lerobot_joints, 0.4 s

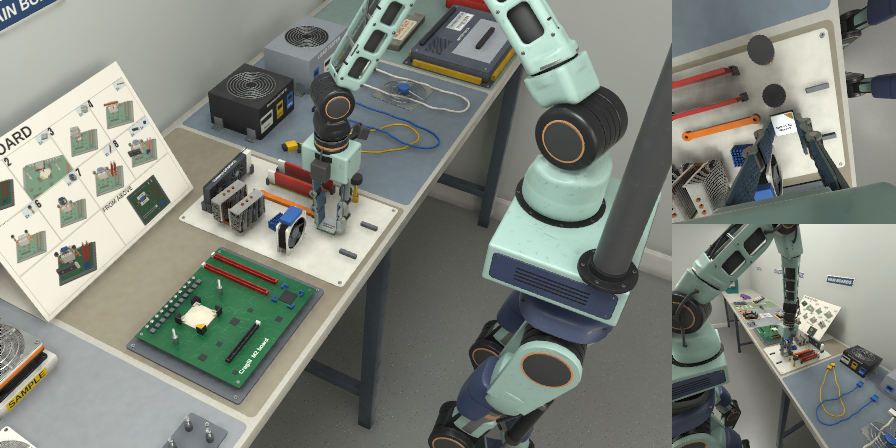R joints 17 40 31 121 -42 30 -44, 434 68 32, 0 0 -100, -100 1 0, 36. Torso joints 425. Base. Camera -66 1013 1008, 34 -65 -68, -88 -47 2
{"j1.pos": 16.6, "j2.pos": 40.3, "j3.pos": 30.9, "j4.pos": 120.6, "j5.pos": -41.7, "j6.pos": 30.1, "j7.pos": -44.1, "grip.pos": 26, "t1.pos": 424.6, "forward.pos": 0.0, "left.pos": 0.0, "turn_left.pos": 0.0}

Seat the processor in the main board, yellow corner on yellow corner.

{"j1.pos": 18.3, "j2.pos": 36.0, "j3.pos": 34.5, "j4.pos": 121.3, "j5.pos": -37.2, "j6.pos": 33.6, "j7.pos": -44.6, "grip.pos": 19, "t1.pos": 424.7, "forward.pos": -0.1, "left.pos": 0.1, "turn_left.pos": 0.0}
